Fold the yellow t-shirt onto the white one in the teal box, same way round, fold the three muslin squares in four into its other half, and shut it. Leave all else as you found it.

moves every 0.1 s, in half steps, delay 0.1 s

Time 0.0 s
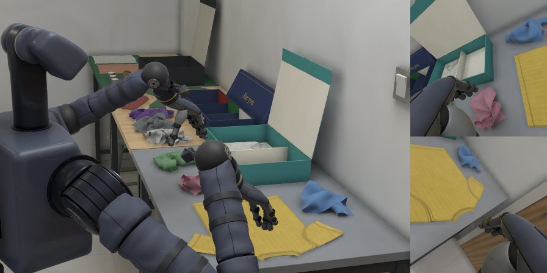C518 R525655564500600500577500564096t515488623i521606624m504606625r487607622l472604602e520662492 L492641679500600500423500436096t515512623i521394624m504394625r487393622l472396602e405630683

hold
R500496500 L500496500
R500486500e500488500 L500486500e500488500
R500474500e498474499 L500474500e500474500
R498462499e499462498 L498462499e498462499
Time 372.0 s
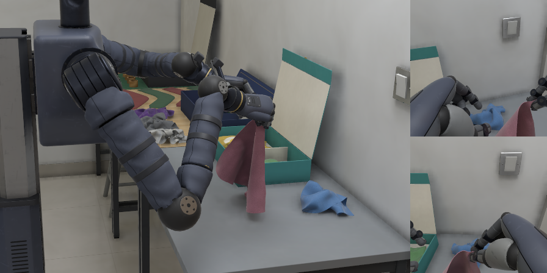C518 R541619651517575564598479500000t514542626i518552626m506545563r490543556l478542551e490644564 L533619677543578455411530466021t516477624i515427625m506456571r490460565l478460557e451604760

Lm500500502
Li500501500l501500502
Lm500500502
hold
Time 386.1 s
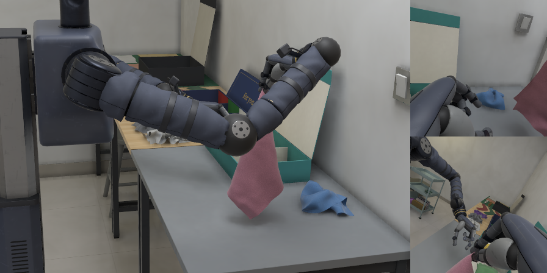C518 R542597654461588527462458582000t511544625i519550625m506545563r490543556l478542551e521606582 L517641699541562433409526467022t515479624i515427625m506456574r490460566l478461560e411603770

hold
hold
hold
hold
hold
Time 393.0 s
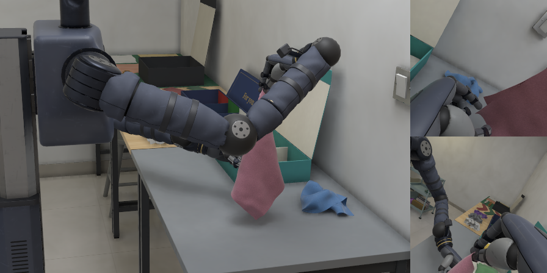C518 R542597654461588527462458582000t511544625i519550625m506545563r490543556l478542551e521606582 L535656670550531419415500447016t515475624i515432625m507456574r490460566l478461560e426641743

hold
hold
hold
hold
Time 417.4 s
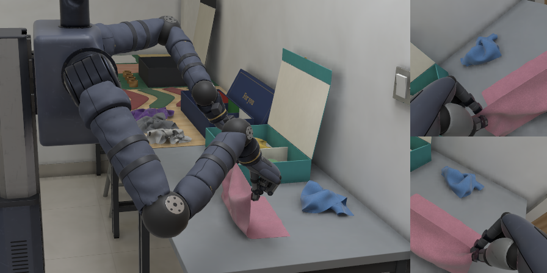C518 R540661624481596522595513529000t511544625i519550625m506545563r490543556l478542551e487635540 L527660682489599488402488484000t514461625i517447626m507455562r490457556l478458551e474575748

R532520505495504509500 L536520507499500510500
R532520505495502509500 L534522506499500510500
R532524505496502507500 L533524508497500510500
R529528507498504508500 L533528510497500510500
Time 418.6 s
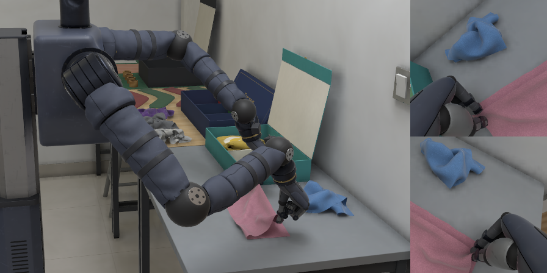C518 R556679627464592515592532522000t511544625i519550625m506545563r490543556l478542551e496637556 L544679686470594485407467485000t514460625i517447626m507455562r490457556l478458551e483586736

R506524502497502503500 L504524501
L502512501499500502500
R500502500500500500500
hold
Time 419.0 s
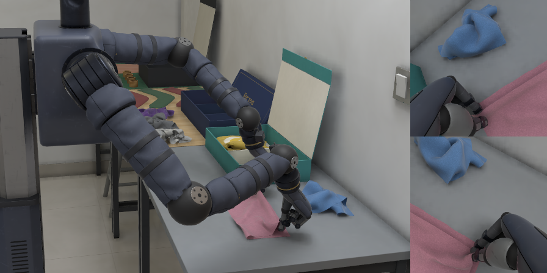C518 R557683627462592514592534521000t511544625i519550625m506545563r490543556l478542551e496637558 L545684686468593484407465485000t514460625i517447626m507455562r490457556l478458551e484589735

hold
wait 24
R502500501
L502500501
R504500499 L504500501
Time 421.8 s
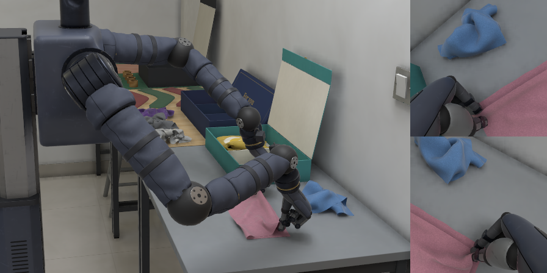C518 R557683627463592514592534521000t511544625i519550625m506545563r490543556l478542551e496637558 L545683686468593484407465485000t514460625i517447626m507455562r490457556l478458551e484589735

R506500500 L506500502
R508500500 L506500502
R508500502 L506498500
R506500502 L504498499
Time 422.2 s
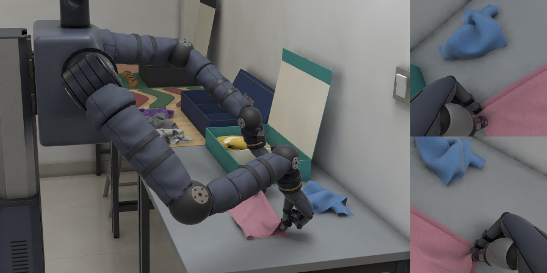C518 R558683627463592514592534521000t511544625i519550625m506545563r490543556l478542551e497637559 L546684686468593484407465485000t514460625i517447626m507455562r490457556l478458551e484590734

R504500499 L504500501
hold
hold
hold
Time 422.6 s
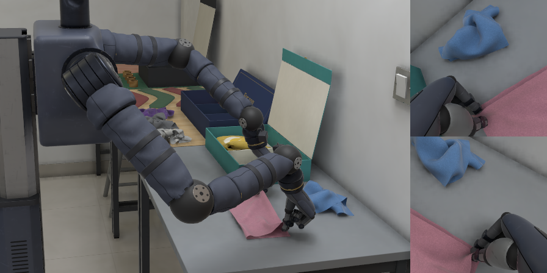C518 R559683628463592514592534521000t511544625i519550625m506545563r490543556l478542551e497637559 L547683686468593484407465485000t514460625i517447626m507455562r490457556l478458551e484590734

hold
R502498501t505518494i501483493 L502496501t502483494i503517493
R504496501t505507497i500492496m500500502r500499502l501499502 L504494501t501492497i501508497m500501503r500501502l501501502
R506494500t504489500i498510500m500499507r500499504l501497504 L506494502t501508499i499491500m500501506r500502505l501501503
R506494500t505483499i497523501m500499506r500498508l500499505 L506494502t501518500i499481500m500502509r500502505l501502507
R508494500t505477499i497523500m500499508r500499504l500499504 L507494504t501519500i499480499m500500505
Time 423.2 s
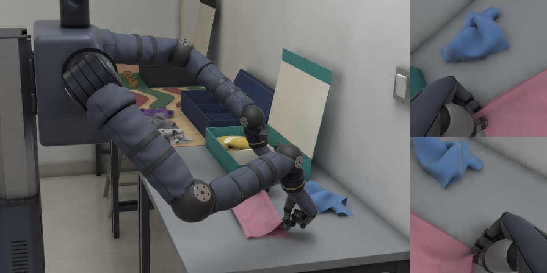C518 R560683628463592514592534521001t514535625i517560626m506544569r490541561l479540555e498636559 L548682687468593484407465485004t515467624i516439626m507457569r490459560l479460555e484589734

R506494502t501485499m500500502r500500502 L508494502t500512500i499488499m500500502r500500502l500501504
R506494500t500493500i499503499m500500502r500500502l500500502 L506494502m500500502r500500502
R506494500m500500502l500500502 L504496501m500500504r500500502l500500501
Rm500500502 L503496503r500500502
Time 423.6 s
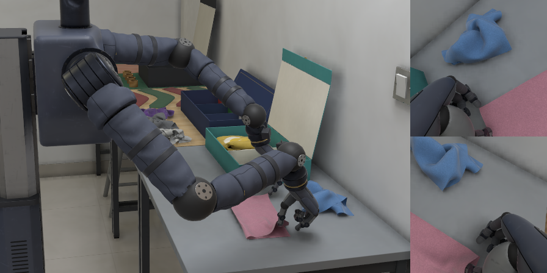C518 R562681628463592514592534521022t515521624i515573625m506544572r490541564l478540558e499635560 L549681687468593484407465485022t515479624i515427625m507457573r490459563l478461559e484589733

Rm500500502r500499501 Lr500500502
Rr500499501l501500501 L500500500t500499500
Lr500500501
R500498500r500500501 L500500500
R502490499501500498500l500499501 L501492502501500498500
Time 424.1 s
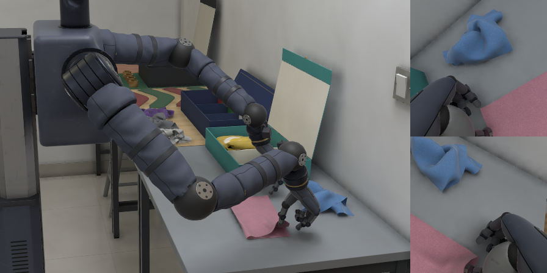C518 R562681628463592514592534521022t515521624i515573625m506543574r490540566l479540559e499635560 L550681687468593484407465485022t515479624i515427625m507456575r490459565l478460559e484589733

R505480497501500496500 L505482504501502496500
R506470494502498494500 L507472504502506492500
R508464488502496492500 L506468502503510490500e497474510
R506462481505494489500 L499466498501516490500e493474515
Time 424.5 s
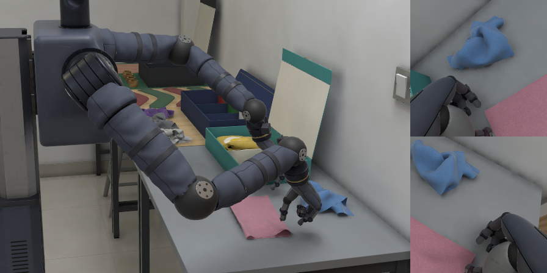C518 R564676626466593515593530523022t515521624i515573625m506543574r490540566l479539560e499634558 L551676688472595487405470488022t515478624i515427625m507456575r490459565l478460559e484586735

R501462477505490489500 L496466493501520490500e491476516
R498466472505488489500 L491468487501522490500e492476514
R497468468505490489500 L488470486502522492500e492478512
R495476469505492491500 L487478488502518492500
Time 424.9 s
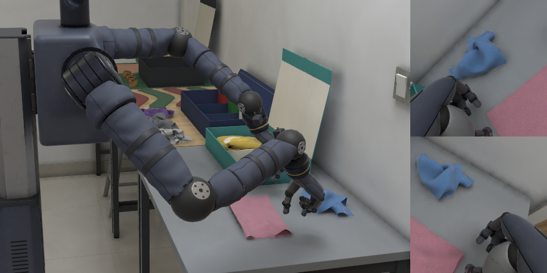C518 R564668621473595516593521530022t515521624i515573625m506543574r490540566l479539560e497632550 L549669686477597492403477503022t515478624i515427625m507456575r490459565l478460559e482581738

R496482478502494492500 L489484488500512494500
R497492489501496496500 L492492491
L497496497500502500500
L500500500
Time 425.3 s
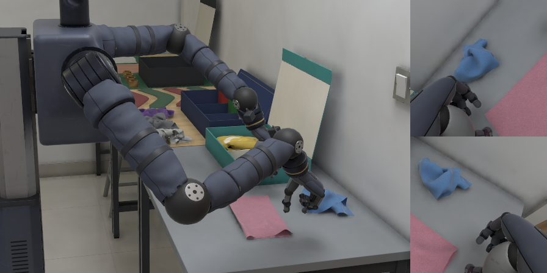C518 R563666617476596517593517534022t515521624i515573625m506543574r490540566l479539560e495631546 L548667684479598493402480508022t515478624i515427625m507456575r490459565l478460559e481579739

hold
Lt500504500i500496500
R499498498 L497500495501506498500
R501498496501498498500 L497500489499514498500
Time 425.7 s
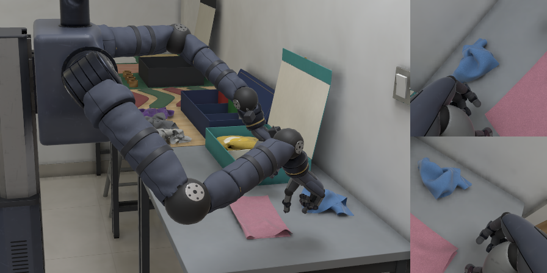C518 R563666617476596517593517534022t515521624i515573625m506543574r490540566l479539560e495631546 L548667684479598494403480510026t515481624i515424625m507456575r490459565l478460559e481579739

R501498496 L495500482499524496500
R502498494501498498500 L495500475500530494500
R500496494502498499500 L492500472500534494500
R500496494502498499500 L492500472500534494500
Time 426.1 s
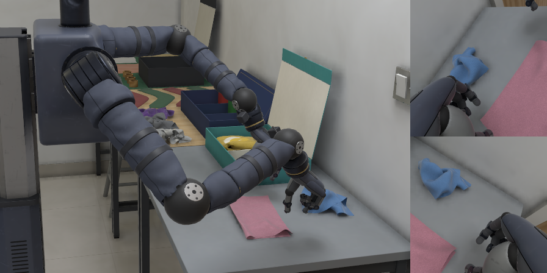C518 R564665616477596517592516535022t515521624i515573625m506543574r490540566l479539560e495631545 L547667679482598498406484530027t515482624i515423625m507456575r490459565l478460559e481580739

R500496494501498498500 L492498472500534494500
R502496492501498496500 L493498475500534494500e504498495
R502494492501496496500 L494500473498532493500
R500494492 L494500473500532494500
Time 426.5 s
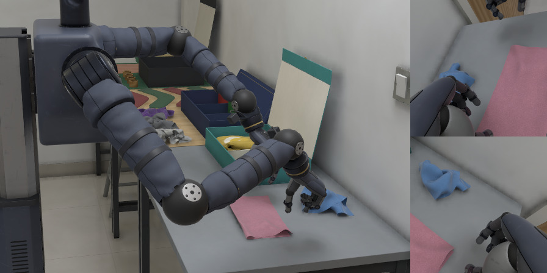C518 R564664615479596518592513537022t515521624i515573625m506543574r490540566l479539560e494630543 L546667674487599501416488552027t515482624i515423625m507456575r490459565l478460559e482581738

R500494494501498498500 L492500472500534494500
R502496494501498498500 L494498473498534493500
R502494494501496498500 L494502473497532495500
R502494494501496498500 L492504472497532495500
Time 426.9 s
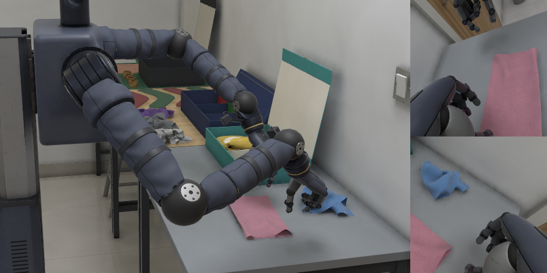C518 R564663613480596518591512539022t515521624i515573625m506543574r490540566l479539560e494630542 L544667668492600503430492571027t515482624i515423625m507456575r490459565l478460559e482584737

R502494494501496496500 L492506470495534496500
R502496494503496497500 L494508471495534496500
R504494495 L494512471495534494500
R504494495501496498500 L494514471495534494500
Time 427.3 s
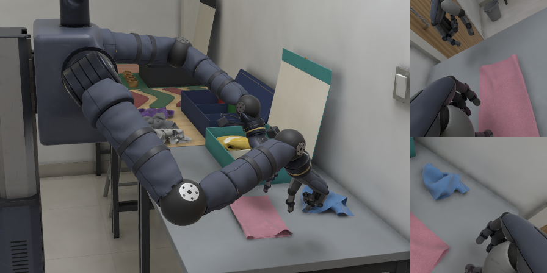C518 R565662612481596519590510542022t515521624i515573625m506543574r490540566l479539560e493629541 L543669662496600502450497587027t515482624i515423625m507456575r490459565l478460559e483591735

R504492495501496496500 L492518472495534496500
R504490493501496496500 L492520477495534496500e503534482
R505488491501494496500 L491524481495532494500
R507486490504494495500 L493528483497528495500
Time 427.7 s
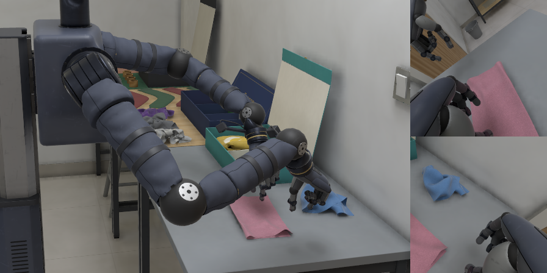C518 R566660611483597519589507545022t515521624i515573625m506543574r490540566l479539560e493629539 L542673656499600499473501596027t515482624i515423625m507456575r490459565l478460559e483599731

R510484486505492491500 L495536488499520498500
R511484485505492489500 L496540493498512499500
R507488490504494493500 L497526497
L498508499
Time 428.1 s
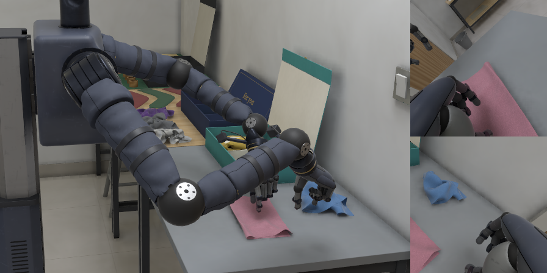C518 R568657608488597521587500550022t515521624i515573625m506543574r490540566l479539560e492627537 L541681654500600498483502598027t515482624i515423625m507456575r490459565l478460559e483605728

hold
R500500500
L500502500
L502510501
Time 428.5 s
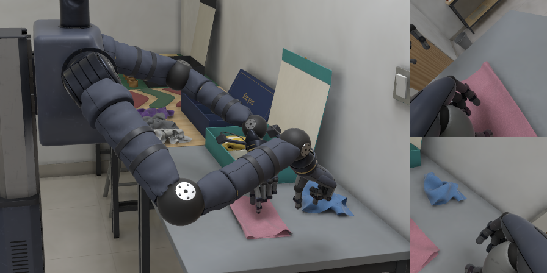C518 R568657608488597521587500550022t515521624i515573625m506543574r490540566l479539560e492627537 L541681655500600498483502598027t515482624i515423625m507456575r490459565l478460559e483605728

L502518499
L501520498502500499500
L501518498
L502512501
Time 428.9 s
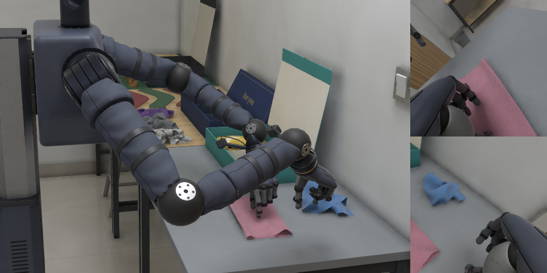C518 R568657608488597521587500550022t515521624i515573625m506543574r490540566l479539560e492627537 L541684654501600499483501598027t515482624i515423625m507456575r490459565l478460559e483608726

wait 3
L500502500
L500504500
L498506499
L498508499t499500500
